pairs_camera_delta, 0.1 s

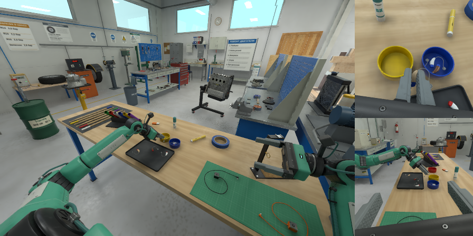R 291 120 455, -87 -16 46, 47 -56 69, 110. L -100 116 808, 60 36 72, 62 37 -70, 9. Camera 545, 0 -89 -47

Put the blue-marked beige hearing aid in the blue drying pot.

R: position x=+0 y=+0 z=+0 rotation rx=+0.1 ry=+0.0 rz=+0.0 | L: position x=+29 y=+2 z=-1 rotation rx=-0.1 ry=-8.6 rz=-5.1 grip=-2
